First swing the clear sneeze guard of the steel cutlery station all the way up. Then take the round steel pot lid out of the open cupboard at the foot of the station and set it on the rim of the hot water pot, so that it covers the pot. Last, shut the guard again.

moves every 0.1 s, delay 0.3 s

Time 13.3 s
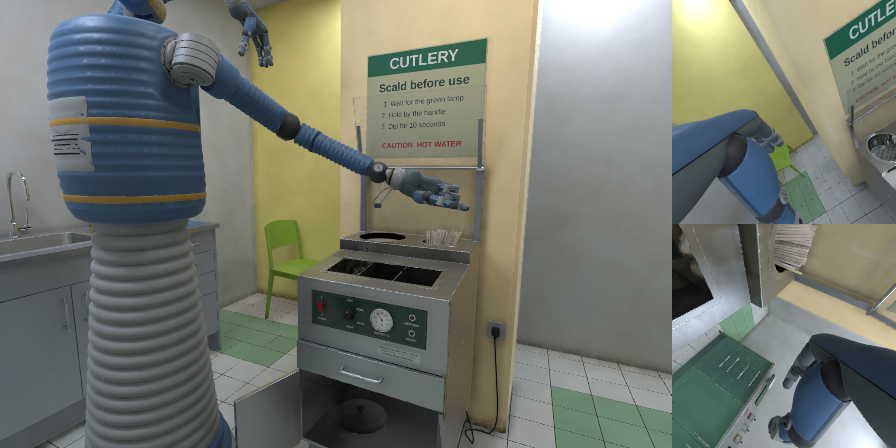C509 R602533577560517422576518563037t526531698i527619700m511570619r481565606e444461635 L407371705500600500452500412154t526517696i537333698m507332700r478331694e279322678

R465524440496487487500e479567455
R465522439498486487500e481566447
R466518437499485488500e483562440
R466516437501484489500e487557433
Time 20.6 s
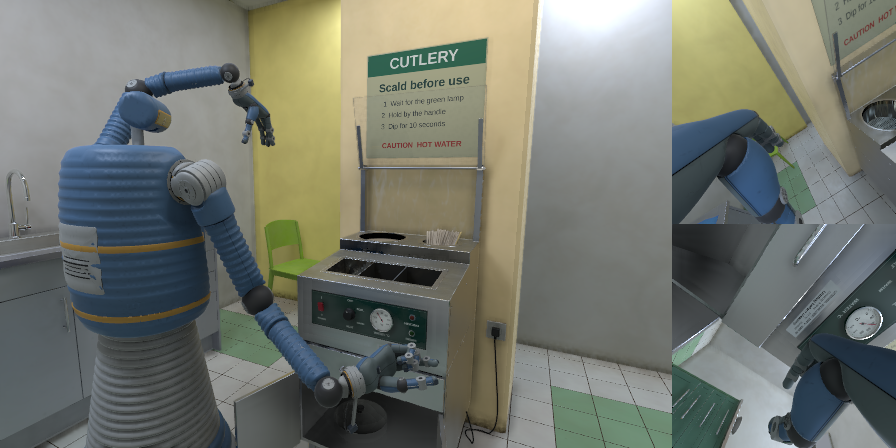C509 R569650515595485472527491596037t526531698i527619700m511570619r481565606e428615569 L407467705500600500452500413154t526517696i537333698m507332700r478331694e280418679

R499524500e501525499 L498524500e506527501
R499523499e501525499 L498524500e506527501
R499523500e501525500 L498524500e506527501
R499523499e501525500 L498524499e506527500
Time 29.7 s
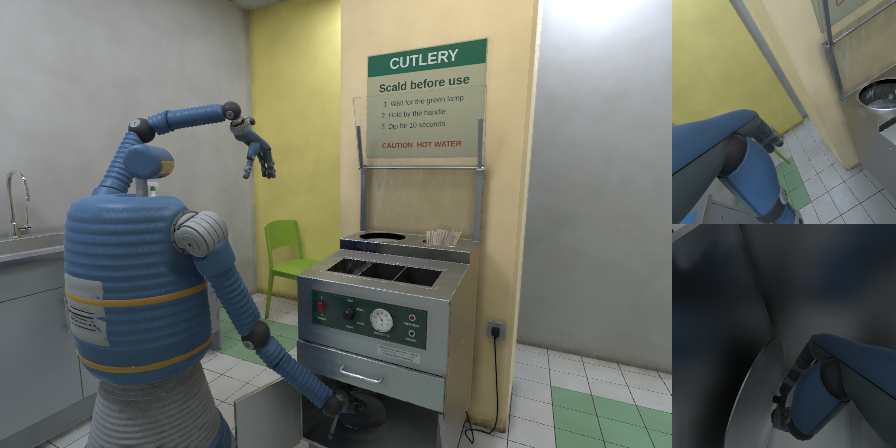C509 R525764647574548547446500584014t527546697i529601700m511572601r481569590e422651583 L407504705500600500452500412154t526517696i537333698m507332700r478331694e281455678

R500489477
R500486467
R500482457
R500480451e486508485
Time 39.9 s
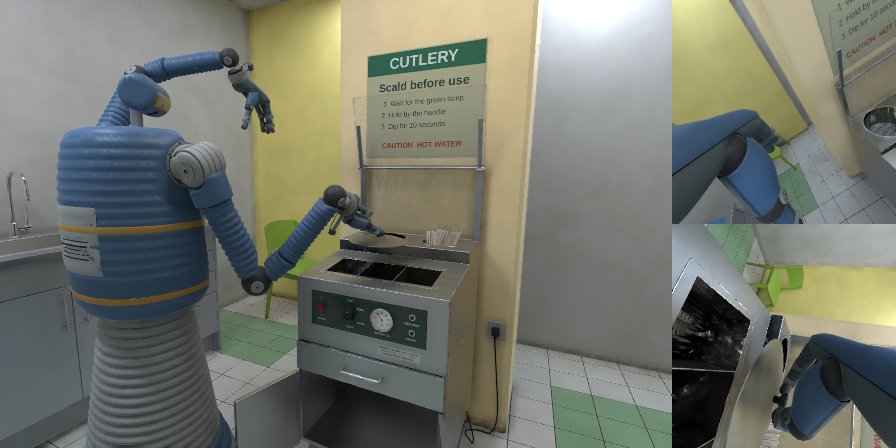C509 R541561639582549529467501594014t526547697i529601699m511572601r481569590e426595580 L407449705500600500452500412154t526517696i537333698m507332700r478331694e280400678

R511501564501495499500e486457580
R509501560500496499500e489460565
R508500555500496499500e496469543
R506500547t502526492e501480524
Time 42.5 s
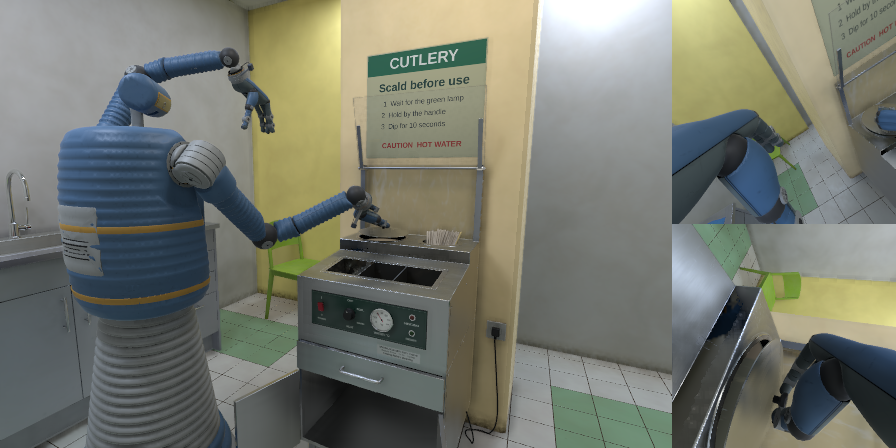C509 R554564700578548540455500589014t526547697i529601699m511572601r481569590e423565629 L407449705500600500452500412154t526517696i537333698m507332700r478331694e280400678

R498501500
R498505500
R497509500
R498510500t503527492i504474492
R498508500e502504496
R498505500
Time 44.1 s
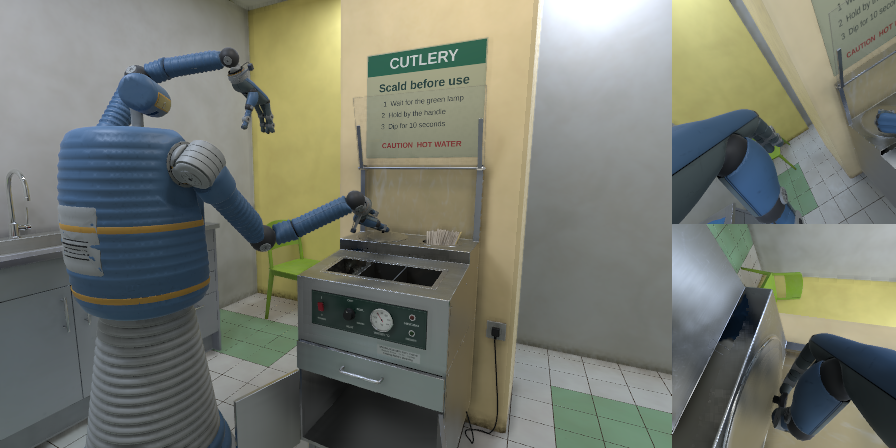C509 R554569701578548540454500589014t526547697i529601700m511572601r481569590e422567627 L407449705500600500452500412154t526517696i537333698m507332700r478331694e280400678

hold
hold
hold
R498498499t503520495i503480494
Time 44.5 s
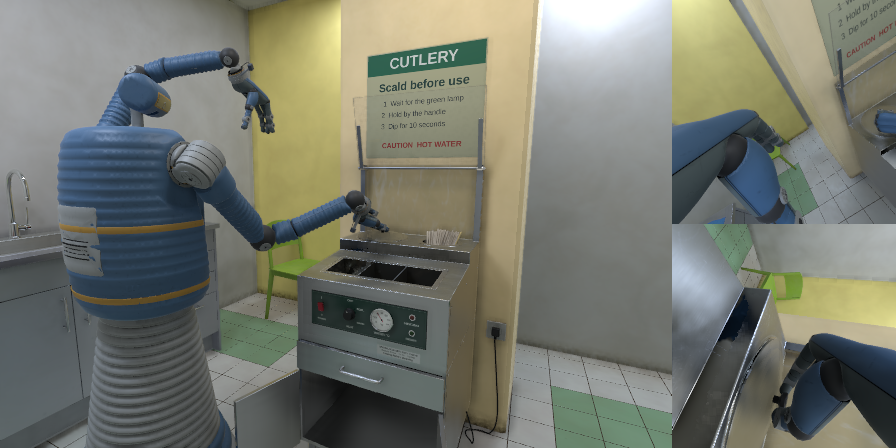C509 R553569701578548540454500589014t526547697i529601700m511572601r481569590e421567628 L407449705500600500452500412154t526517696i537333698m507332700r478331694e280400678

Rt501507498i501493498
Rt500499500i500501500
Rt500498500i500502500
Rt500497500i499503500
Rt500496500i499503500
Rt500494500i499507500m500500503r500498507
Rt500496501m500498511r500496510
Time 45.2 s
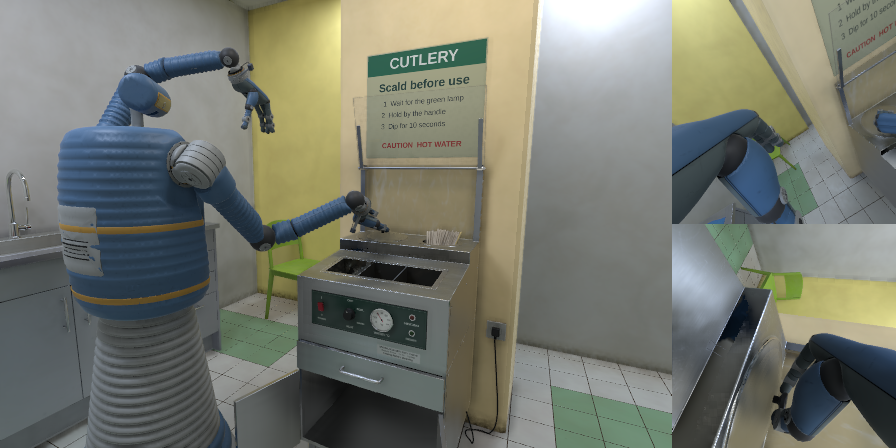C509 R553569701578548540454500589018t526544697i529604700m511572601r481569590e421567628 L407449705500600500452500412154t526517696i537333698m507332700r478331694e280400678

Rm500499509r500496511
Rm499501508r500499508
Rm499502506r500500506
Rm500500503
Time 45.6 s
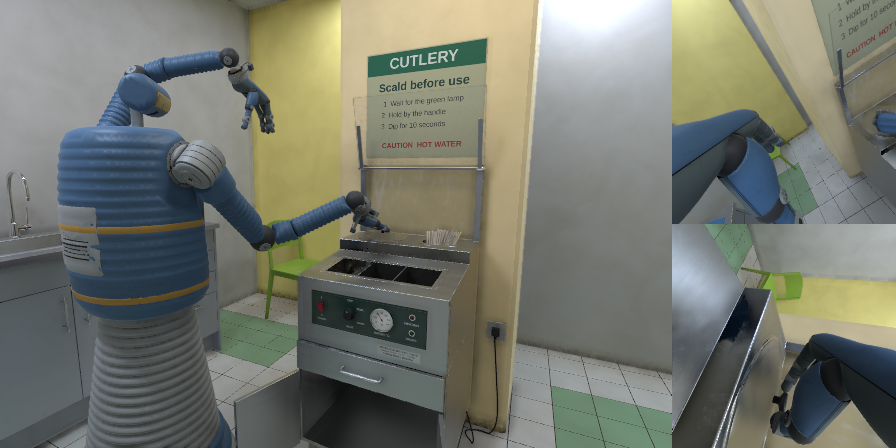C509 R553569701578548540454500589026t526538698i528611700m511570610r482564600e421567628 L407449705500600500452500412154t526517696i537333698m507332700r478331694e280400678

Rm500500503
R499495499m500500503
R499492499m500500503
R499487499m500500503
R499481500m500499502
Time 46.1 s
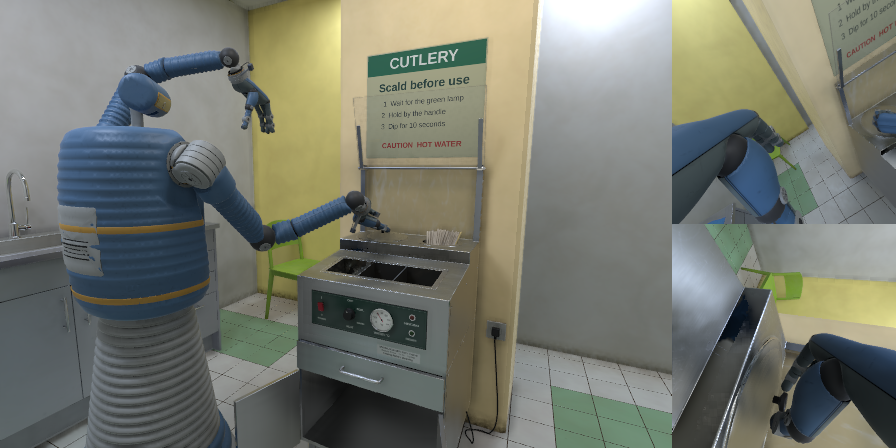C509 R553569701578548540454500589027t526538698i528612700m511571616r481564606e421567628 L407449705500600500452500412154t526517696i537333698m507332700r478331694e280400678

R501472499501502502500m500499502e510488506
R503462499503503504500e513482510
R507451497505506507500e515475514
R509442496507508508500e516468519
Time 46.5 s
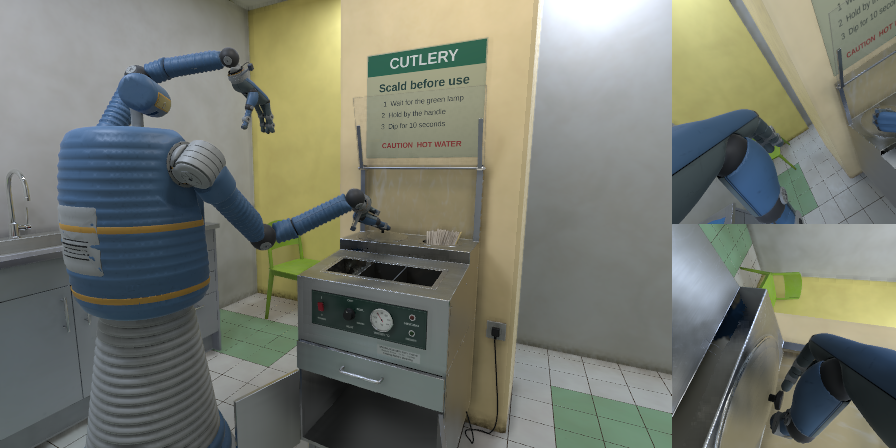C509 R554566701578547540454500589027t526538698i528612700m511571619r481564606e422565629 L407449705500600500452500412154t526517696i537333698m507332700r478331694e280400678

R511436495509510509500e515464520
R511433494510510510500e515461520
R510432492511511510500e514460519
R510431491511511509500e513459518
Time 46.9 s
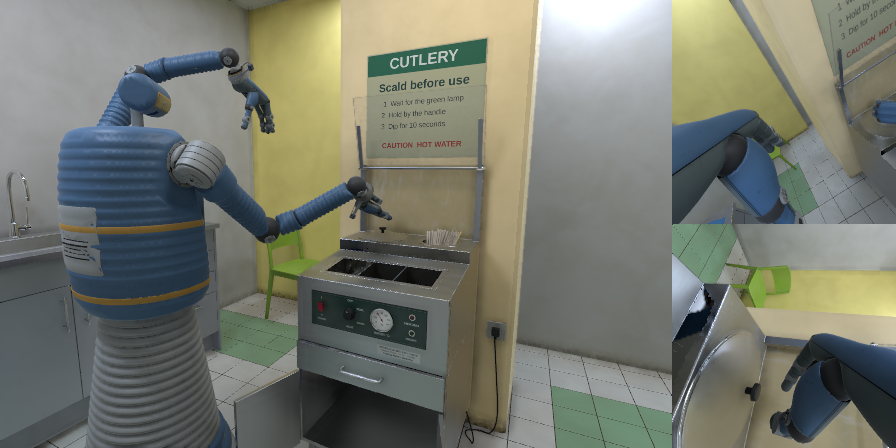C509 R556551701577551538460492591026t526538698i528612700m511570620r481564606e426558633 L407449705500600500452500412154t526517696i537333698m507332700r478331694e280400678

R509431490511510508500e511460516
R508431489511510507500e511460514
R507432487511510507500e510462512
R506432487511510507500e508460512
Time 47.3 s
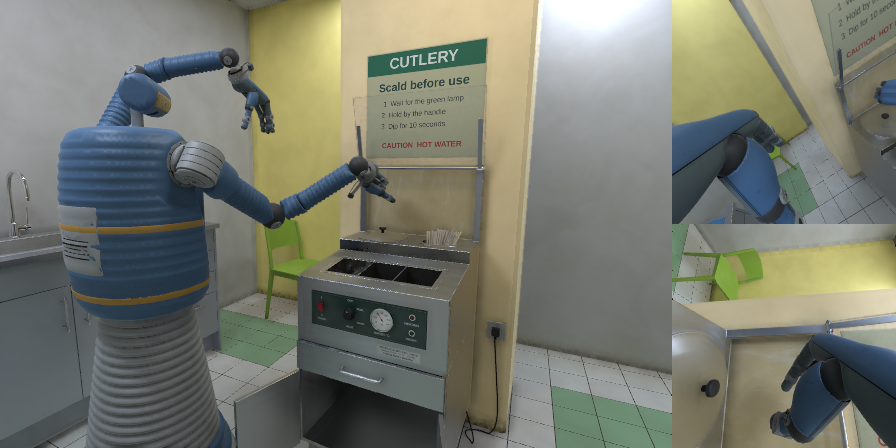C509 R560528698575556535475475594026t526538698i528612700m511570620r481564606e430543641 L407449705500600500452500412154t526517696i537333698m507332700r478331694e280400678

R505432487511509507500e509459510
R505432487511508506500e510458508
R505432486511508506500e511458506
R504432485511507506500e511458504
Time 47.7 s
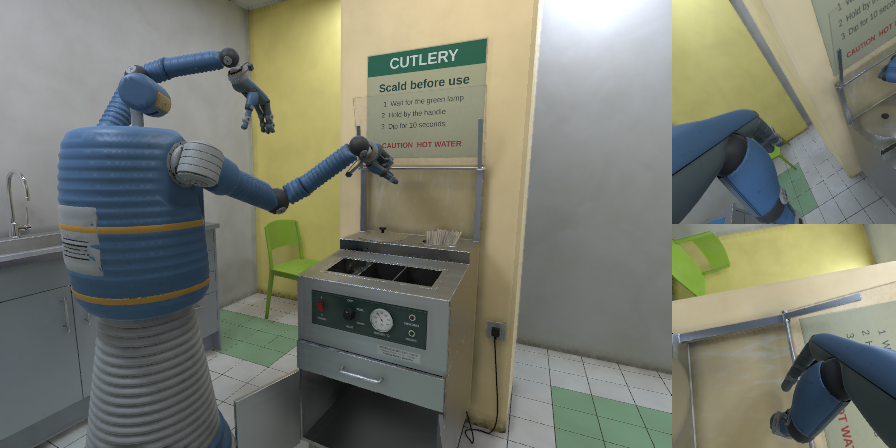C509 R564504694573559534489461591026t526538698i528612700m511570620r481564606e434528646 L407449705500600500452500412154t526517696i537333698m507332700r478331694e280400678

R504432485511507507500e512456502
R504431486511506507500e512454500
R504432486511505507500e512453498
R504432486511505507500e513452495
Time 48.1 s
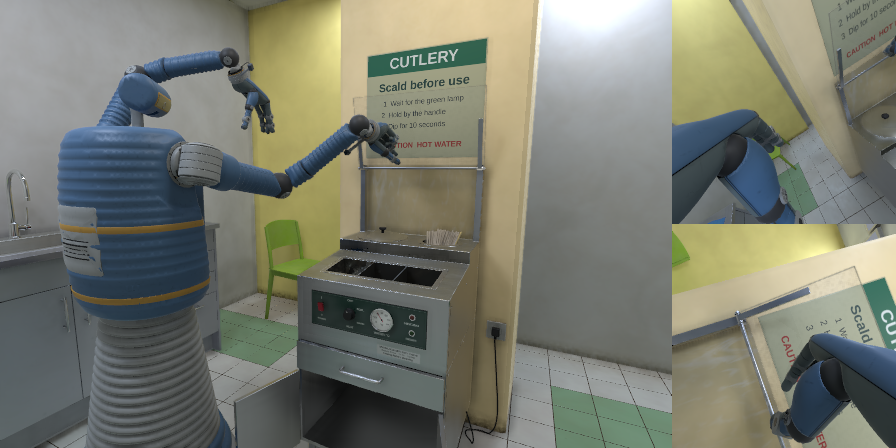C509 R566478689570562535504447585026t526538698i528612700m511570620r481564606e439508649 L407449705500600500452500412154t526517696i537333698m507332700r478331694e280400678

R504432486510504507500e514452492
R505431487510504508500e514449489
R506431487509503508500e515447485
R506431488509502509500e518446480
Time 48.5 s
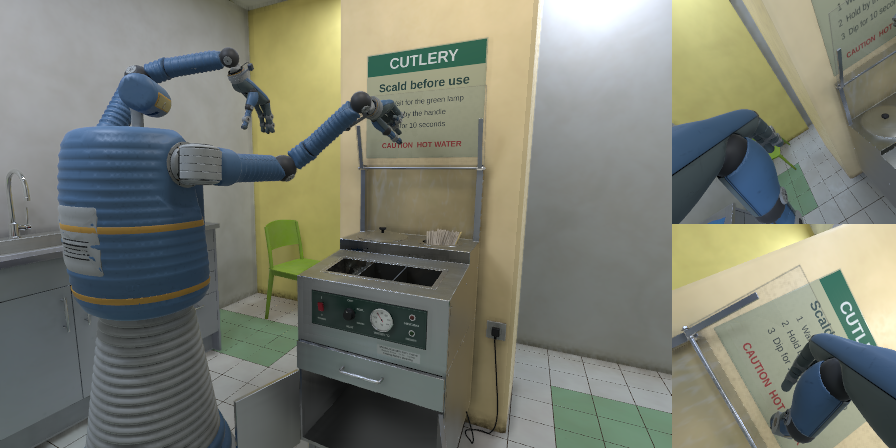C509 R568457685566564539514439578026t526538698i528612700m511570620r481564606e442494648 L407449705500600500452500412154t526517696i537333698m507332700r478331694e280400678

R507432490509501509500e518446476
R508435492509501509500e517447473
R510444500507500508500e511447472
R511455507506500506500e509456474
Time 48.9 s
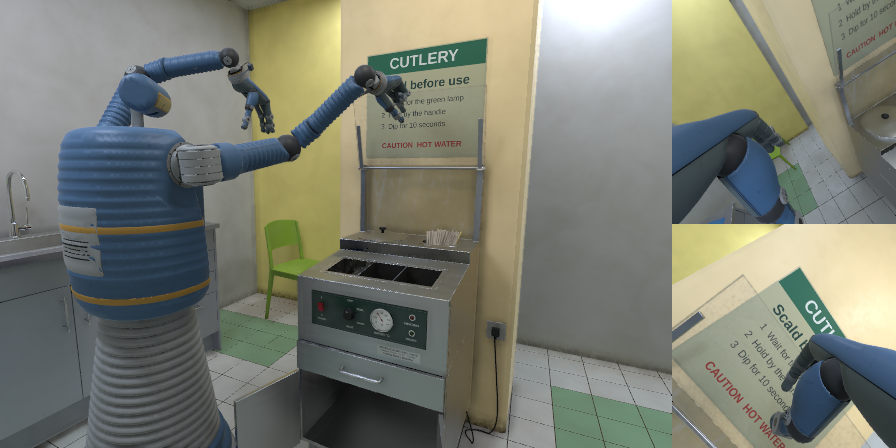C509 R571433681559568543525433570026t526538698i528612700m511570620r481564606e447473643 L407449705500600500452500412154t526517696i537333698m507332700r478331694e280400678

R511471517
R511486522503501500500
R510502524
R508512521
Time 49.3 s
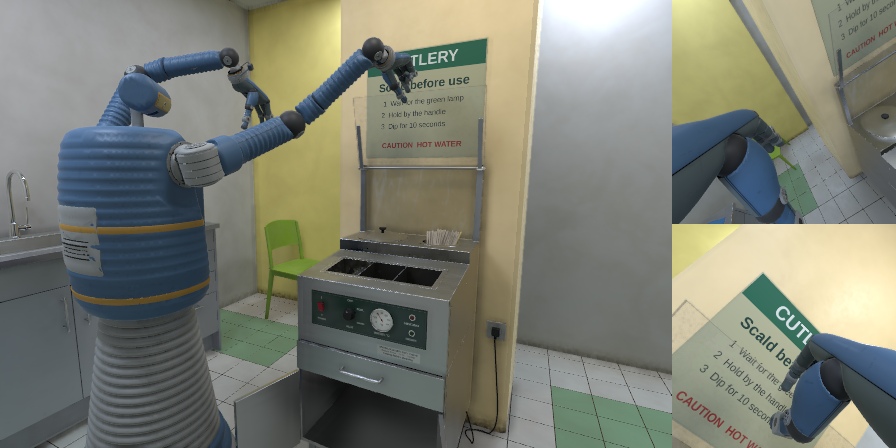C509 R575413680549572549534433565026t526538698i528612700m511570620r481564606e453451631 L407449704500600500452500413154t526517696i537333698m507332700r478331694e280400678

R505519514
R502520508
R499517504
R499510502
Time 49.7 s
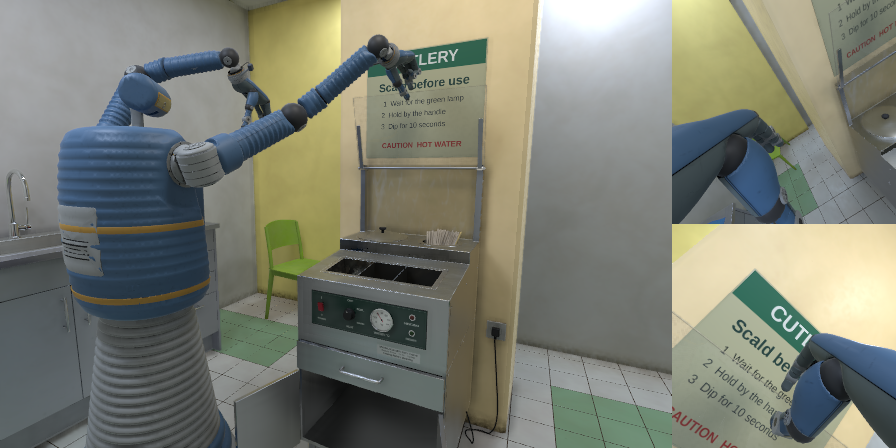C509 R579412687548573549536432564026t526538698i528612700m511570620r481564606e455447628 L407449705500600500452500412154t526517696i537333698m507332700r478331694e280400678

R498504501
R498500500
Re509506496
hold
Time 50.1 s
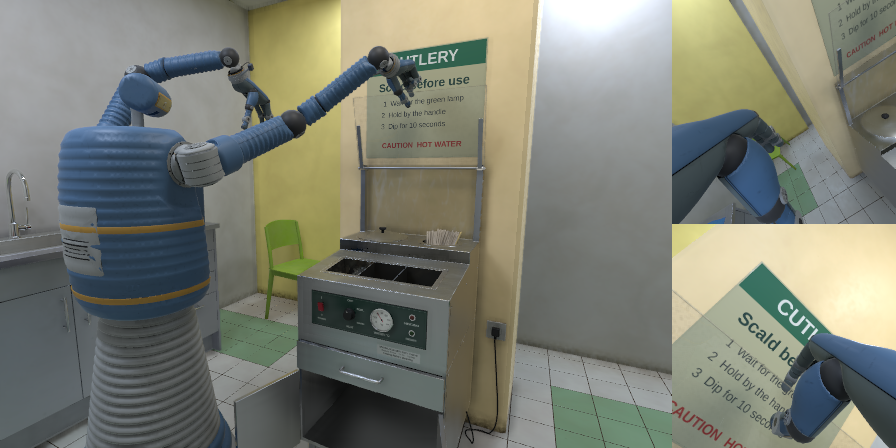C509 R581419690550571550535431563026t526538698i528612700m511570620r481564606e453453632 L407449705500600500452500412154t526517696i537333698m507332700r478331694e280400678

hold
hold
R495500495t501503500i500496500
R492503490t501506499i500495499m500500499
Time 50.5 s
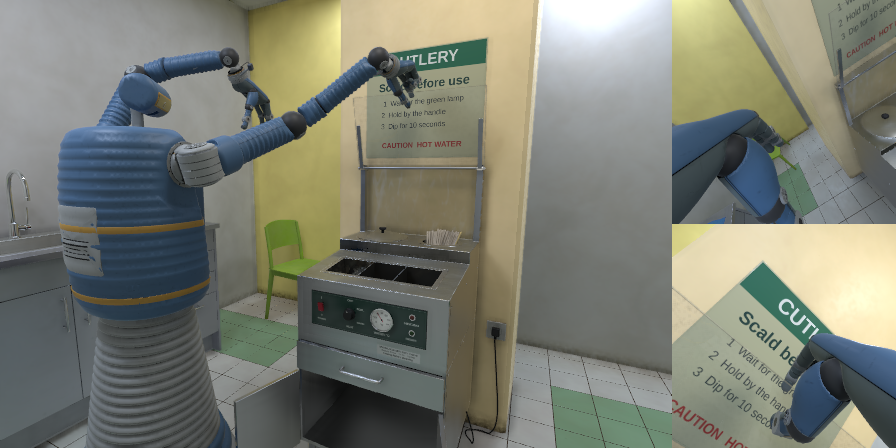C509 R581419690550571550535431563026t526538698i528612700m511570620r481564606e454454632 L407449705500600500452500412154t526517696i537333698m507332700r478331694e280400678

R488507482t500503500i500497500m499500500
R484511475499500500500
R480514465498500501500i500494499
R476518458497500502500i501491499e495514509
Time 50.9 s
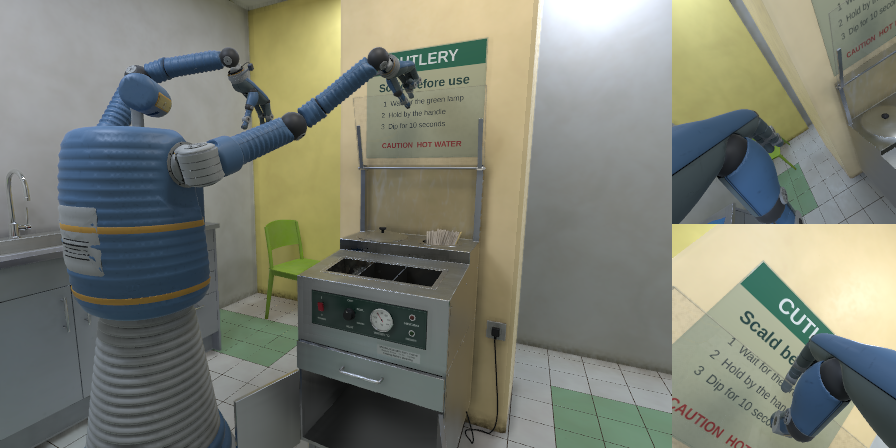C509 R579420688550571550535431563022t527542698i528611700m511570619r481564606e452456634 L407449705500600500452500412154t526517696i537333698m507332700r478331694e280400678

R476521456i501490498m501500500
R476524456496499503500i501489498
R477526459496499504500i501488498e500511504
R477528459495499504500i501488498e502512503
